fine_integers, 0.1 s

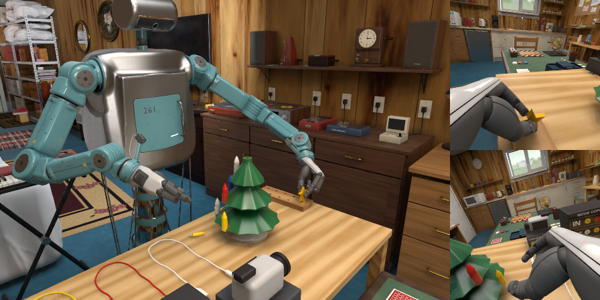R 478 -185 981, 30 76 -57, 93 -37 0, 25, tips 15 19 124, 15 75 126, 6 44 74. L 583 253 870, 2 -70 -71, -100 -3 0, 0, tips 15 -36 124, 16 -54 126, 7 -44 71. Base. Camera 1116 -676 1345, -67 68 -29, 72 70 -2
47814,-18537,98069,-19840,-13487,-10401,2481,1515,1927,12442,1501,7465,12565,631,4351,7385,58331,25330,87008,17940,-17395,7328,0,1495,-3555,12434,1628,-5405,12567,660,-4352,7128,0,0,0

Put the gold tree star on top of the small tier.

47811,-18535,98075,-19846,-13513,-10378,2435,1499,1941,12442,1544,7409,12571,629,4360,7406,58344,25230,88608,17942,-17395,7339,0,1537,-4374,12185,1763,-4908,12299,660,-4352,6828,0,0,0
